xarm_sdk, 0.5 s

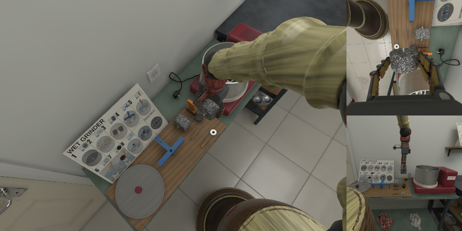R 552 -192 247, 0 0 -100, 99 16 0, 83. Base. Camera 345 84 951, 36 -18 -91, -63 -77 -10
arm.set_servo_cartesian([551.6, -191.5, 247.4, 179.8, -0.1, 99.2])
arm.set_gripper_position(534)
base.move(0.0, 0.0, 0.0)

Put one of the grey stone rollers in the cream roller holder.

arm.set_servo_cartesian([598.4, -296.7, 310.2, 179.8, 0.2, 99.1])
arm.set_gripper_position(348)
base.move(0.1, 0.2, 0.0)
